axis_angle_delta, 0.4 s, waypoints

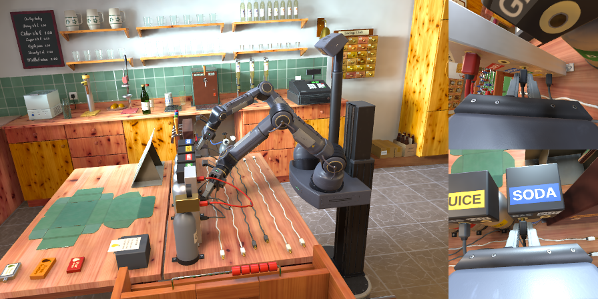R 667 -192 225, 57 -1 -82, 0 -100 1, 15. L 663 292 164, 58 67 -47, -1 -57 -82, 15. Base. Camera 687 1578 823, -9 -94 -33, -99 11 -5

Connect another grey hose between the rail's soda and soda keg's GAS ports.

right position: 2.1 0.0 0.1; rotation: 0.26 -0.97 0.02 1.8; gripper: 0.0
left position: 2.2 -0.1 0.1; rotation: -0.05 -0.66 -0.75 2.3; gripper: 0.0
base: -0.1 0.0 0.0
